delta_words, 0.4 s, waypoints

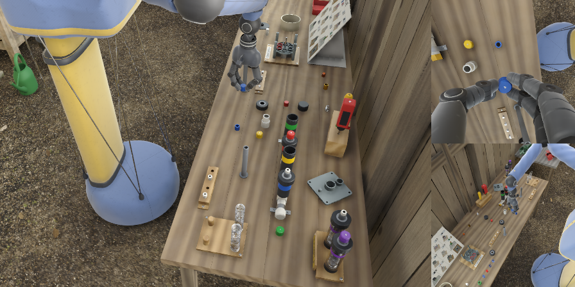R 113 850 1191, -2 100 2, -87 -3 49, 12, tips 0 -18 175, 15 16 178, -15 17 178. Base. Camera 1019, 0 70 71, 100 0 0

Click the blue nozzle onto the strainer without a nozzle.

R right 39 up 23 near 144 ccw 6 close 12t500526487i500479490m500479491 B500500500
